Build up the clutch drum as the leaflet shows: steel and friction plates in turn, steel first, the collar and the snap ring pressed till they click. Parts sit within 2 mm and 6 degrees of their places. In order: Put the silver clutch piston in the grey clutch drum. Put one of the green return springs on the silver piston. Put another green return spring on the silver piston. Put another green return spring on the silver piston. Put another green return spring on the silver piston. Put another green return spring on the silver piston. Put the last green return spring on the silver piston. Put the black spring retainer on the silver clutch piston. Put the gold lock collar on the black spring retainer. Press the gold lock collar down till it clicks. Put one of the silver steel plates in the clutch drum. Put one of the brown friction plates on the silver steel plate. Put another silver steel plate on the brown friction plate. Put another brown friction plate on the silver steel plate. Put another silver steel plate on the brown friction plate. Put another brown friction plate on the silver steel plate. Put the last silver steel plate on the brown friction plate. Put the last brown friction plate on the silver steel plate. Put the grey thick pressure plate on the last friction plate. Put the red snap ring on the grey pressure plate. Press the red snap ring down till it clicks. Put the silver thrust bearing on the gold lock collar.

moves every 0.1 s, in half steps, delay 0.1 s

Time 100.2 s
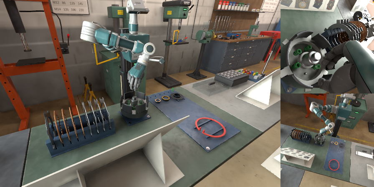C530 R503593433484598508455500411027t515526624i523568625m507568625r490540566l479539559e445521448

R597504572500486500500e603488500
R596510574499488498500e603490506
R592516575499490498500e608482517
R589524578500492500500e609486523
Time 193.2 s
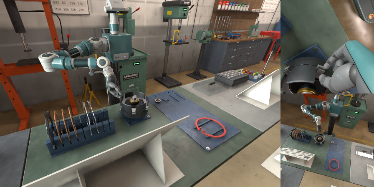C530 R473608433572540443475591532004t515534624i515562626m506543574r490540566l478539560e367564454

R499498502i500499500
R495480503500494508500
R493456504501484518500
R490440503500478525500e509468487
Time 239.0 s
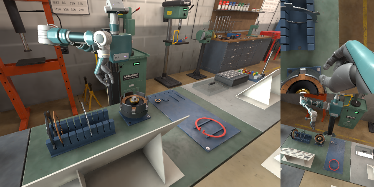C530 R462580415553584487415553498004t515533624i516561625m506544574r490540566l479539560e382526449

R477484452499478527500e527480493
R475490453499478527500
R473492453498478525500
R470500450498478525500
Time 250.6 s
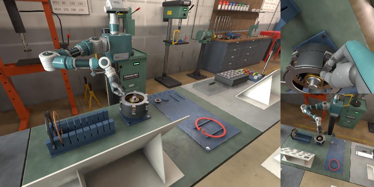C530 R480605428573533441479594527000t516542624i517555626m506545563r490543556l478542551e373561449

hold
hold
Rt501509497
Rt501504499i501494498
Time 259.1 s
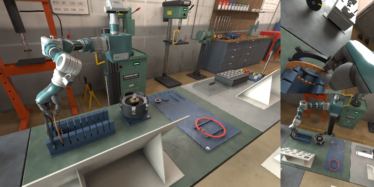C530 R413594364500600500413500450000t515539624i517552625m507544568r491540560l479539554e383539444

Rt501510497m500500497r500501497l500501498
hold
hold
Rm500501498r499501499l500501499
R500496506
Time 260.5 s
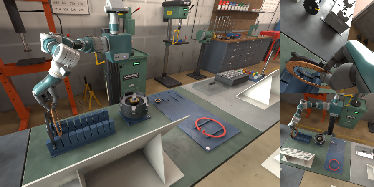C530 R413580365500600500413500450000t515539624i517552625m507545563r490543556l478542551e384533445

R499404502510500483500
R497414503514500474500t503510497
R499422502517500469500
R505436511518502464500
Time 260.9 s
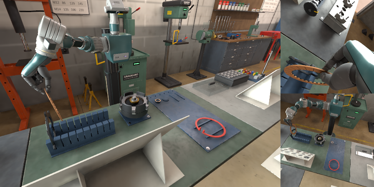C530 R413562365516598509415519451000t515539624i517552625m507545563r490543556l478542551e387528445

R516450521516506465500
R528468536510512468500
R542482549507516469500
R553498563504520468500
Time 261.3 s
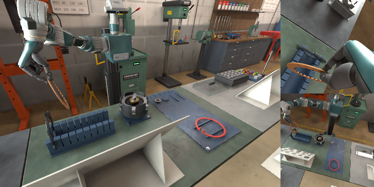C530 R420554372542589515419544461000t516539624i517552625m507545563r490543556l478542551e386526446

R559506569506524467500
R562512573506526467500
R564512572506526467500e454524520
R567512574504524468500
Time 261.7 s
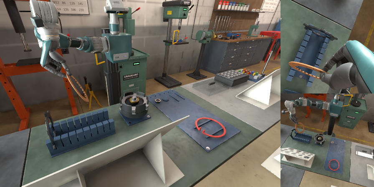C530 R432556384561579509425561475000t516538624i517552625m507545563r490543556l478542551e375532450

R567510574504524468500
R565512574506524467500
R565514574506526467500
R567514574504526468500
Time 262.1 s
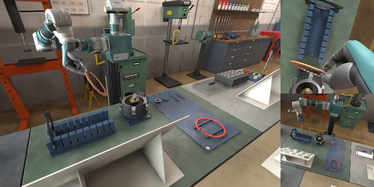C530 R447558400579561497439578491000t516538624i517552625m507545563r490543556l478542551e367537454

R567514574504524468500t502511496i501492497
R567512576504524468500
R567514576506524467500
R566516572504524468500e478514518
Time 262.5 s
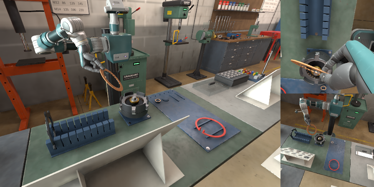C530 R460560413588546486454589501000t516538624i517552625m507545563r490543556l478542551e362541458

R562522564502524468500e478514518
R555536554498526469500e480514518
R551554545494526470500
R544566534491526471500
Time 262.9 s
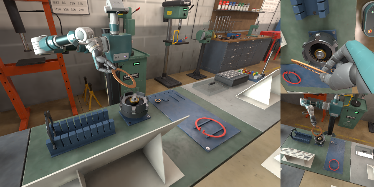C530 R472568424591524467477597507000t516538624i517552625m507545563r490543556l478542551e359543461

R541574529489524474500
R538578525489524474500
R536572526489522474500
R524546521494514483500
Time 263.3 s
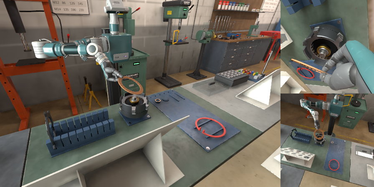C530 R479582427587505451495600502000t516538624i517552625m507545563r490543556l478542551e360548459

R512518513498506492500
hold
hold
hold
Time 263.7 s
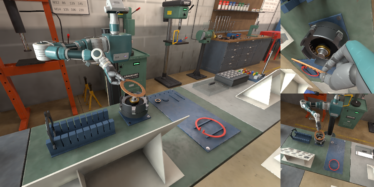C530 R480583428586504450497600502000t516538624i517552625m507545563r490543556l478542551e361549458

hold
R503500503
hold
hold
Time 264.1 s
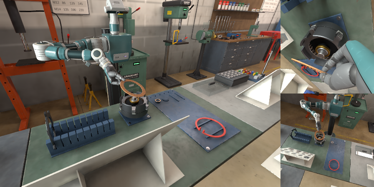C530 R480583428586504450497600502000t516538624i517552625m507545563r490543556l478542551e361549458

R501500504
hold
hold
R508514500506504498500
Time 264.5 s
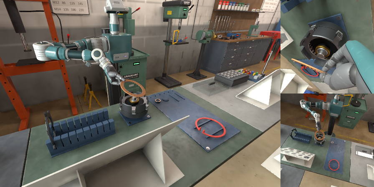C530 R480583428586504450497600502000t516538624i517552625m507545563r490543556l478542551e361549458

R514530498512508497500
R514538498512510497500t503512496
R510538499508508498500
R507534502
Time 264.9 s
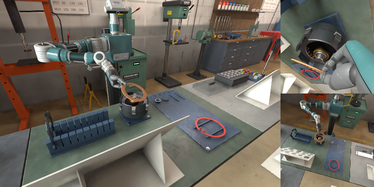C530 R482591427583507445499599510000t516538624i517552625m507545563r490543556l478542551e365551455

R503534503502500499500
R499530504506500509500
R497528505511500518500
R496526507515500525500
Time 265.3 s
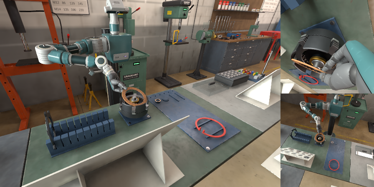C530 R482597427583514446493599514000t516539624i517552625m507545563r490543556l478542551e367552453

R496526507518500528500
R496526507518500530500e532476479
R497524505516500529500
R497514505509500518500
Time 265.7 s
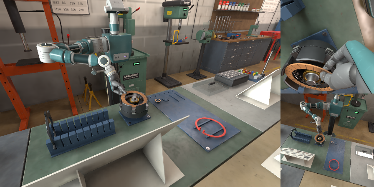C530 R481604428577538449471592526000t516540624i517553626m507545563r490543556l478542551e373548449

R499506504504500507500
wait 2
Rt501507497i501492497
Rt500502499i500497499
Rt500499500i500501500
Rt500499500i500501500
Rt500498500i500502500
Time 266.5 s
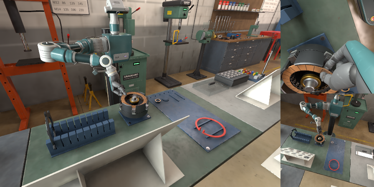C530 R480604428577540449470592527000t516539624i516555626m507545563r490543556l478542551e374548448

Rt501498500i500502500
Rt501496500i500504499
Rt501498500
Rt500499500i500504500
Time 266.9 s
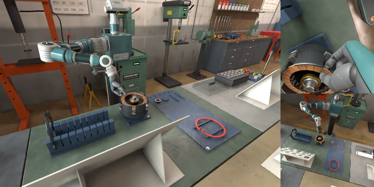C530 R480604428577540449470592527000t516536624i517556625m507545563r490543556l478542551e374548448

Ri499504501
Ri499505501
hold
R499500504i499505501
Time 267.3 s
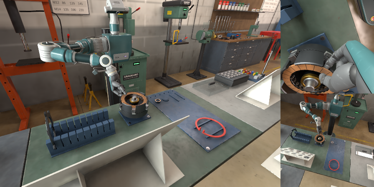C530 R480604428577540449470592527001t516536624i516557624m507545563r490543556l478542551e374548448

R492502510
R483502515
R475502517i499505502
R473502517
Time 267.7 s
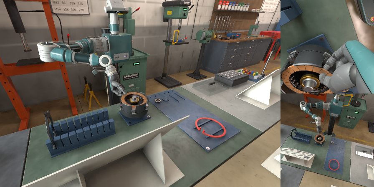C530 R478604429577540449470592527001t516536624i516559625m507545563r490543556l478542551e371548450

R477500516i499504501
R480500518
R488500511i500502500
Rt499499500i500499499m500499504r500499504l501498502
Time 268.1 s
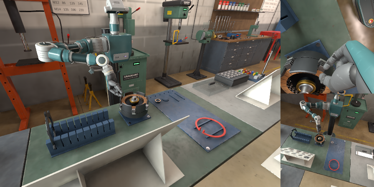C530 R473604432577540449470592527003t516536624i515563626m507545563r490543556l478542551e367549453

Ri500498499l500499503
Rt499498501m500499507r500498507l501498506
Ri500499500m500500503l500500504
Ri500499500m500498505r500501503l500499502
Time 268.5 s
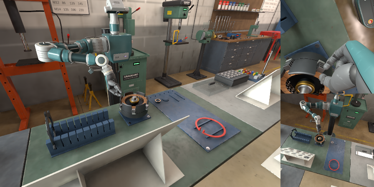C530 R473604432577540450470592527003t516534624i515561625m507544568r490541562l479540555e367549453

R499498502m500499504r500500502l500500502
Rr500500502
Rr500499503
R501498502m499501502r500499501l500500501
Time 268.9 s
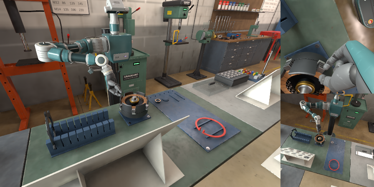C530 R473604432577540449470592527003t515534625i515561625m507543573r490541566l478540558e367549453

Rr500499501
hold
R499488502500496506500t500498500i500502500l501499501
R493470504500488516500
R491454504500480525500
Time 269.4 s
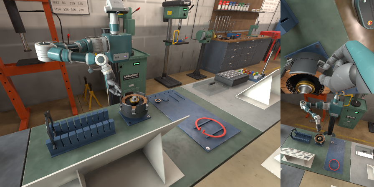C530 R472601432576545454462589525006t515532625i516562625m506544574r490540566l479539559e367548453

R488450503501478527500
R489450499501478527500
R488454493501478527500e513472493
R490458484501478527500e518470491
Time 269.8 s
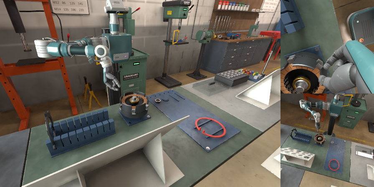C530 R469592431573559466443580518006t515532625i516562625m506544574r490540566l479539559e370542452

R488462476501478527500e520472491
R488464468501478527500
R488466462499478527500
R487470458499476527500
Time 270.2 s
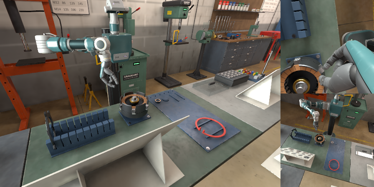C530 R466586425566571475429569509006t515532625i516562625m506544574r490540566l479539559e375537449

R486468456499476527500
R482468453499476529500
R479470450499476529500
R474476447499478527500
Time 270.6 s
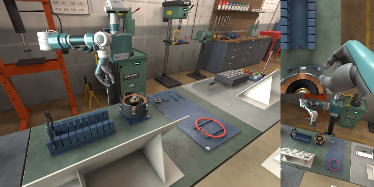C530 R462580415554583486416554495006t515532625i516562625m506544574r490540566l479539559e380533447

R470480448500480525500
R463486452500482523500
R459492455499484519500e504490501
R450498451499486519500
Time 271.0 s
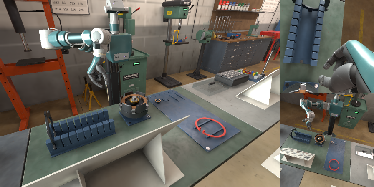C530 R454578405541591493410540483006t515532625i516562625m506544574r490540566l479539559e383531446

R440500443499486519500
R432504437499486519500
R430506436499484519500
R430506436497484519500
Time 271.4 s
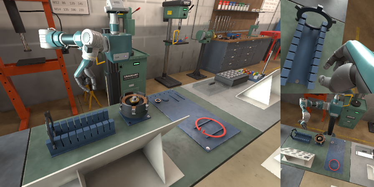C530 R441579392530595497408528473006t515532625i516562625m506544574r490540566l479539559e381531447

R430506436497484519500
R430506436499484519500
R430506436499486519500
R430506436497486519500e506496498
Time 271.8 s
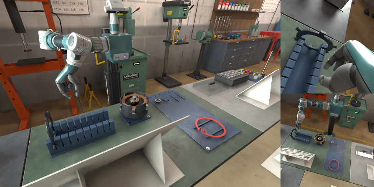C530 R426580378517598500409516463006t515532625i516562625m506544574r490540566l479539559e381533447

R430506436497484521500e511498495
R430502436497484521500
R430504438499484519500
R446504450498486515500
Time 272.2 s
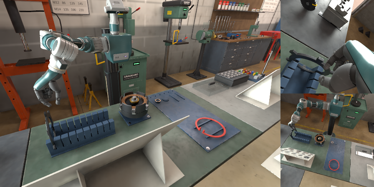C530 R411582364503600501412503453006t515532625i516562625m506544574r490540566l479539559e383533446

R473502476
R495498497
hold
hold
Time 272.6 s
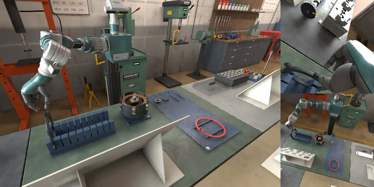C530 R407582361500600500414500450006t515532625i516562625m506544574r490540566l479539559e384533445

hold
R501518504
R502536506
R502548506
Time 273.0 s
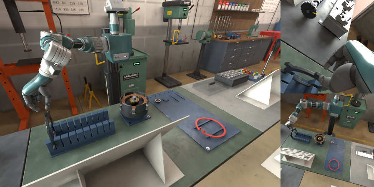C530 R407586361500600500414500450006t515532625i516562625m506544574r490540566l479539559e383534445

R501546504
R501540504
R501530504
R501516504
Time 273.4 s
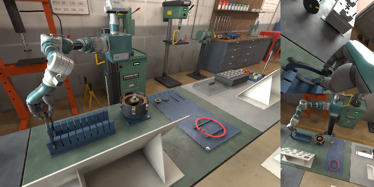C530 R407594361500600500414500450006t515532625i516562625m506544574r490540566l479539559e383537445

hold
hold
Rt500506500i500496500
hold
Rt500506500i500495500
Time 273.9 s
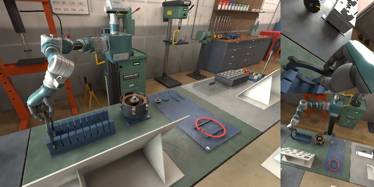C530 R407595361500600500413500450002t515535625i516560625m506544573r490540566l479539559e383538445

Rt500501499i501495500
Rt500500499i501495500
Ri501495500
Rt500501500i500496500
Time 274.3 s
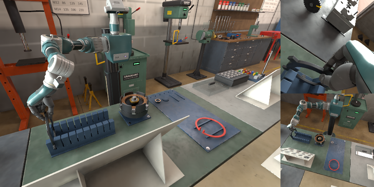C530 R407595361500600500413500450000t515534625i517555626m506544573r490540566l479539559e383538445

Rt501509498i501494498m501500500r500501499l500500499
Rt501516495i502488494m500500497r500500497l500500498
Rt502520492i503483491l501500497
Rt501516494i502486494m500500497r500500497
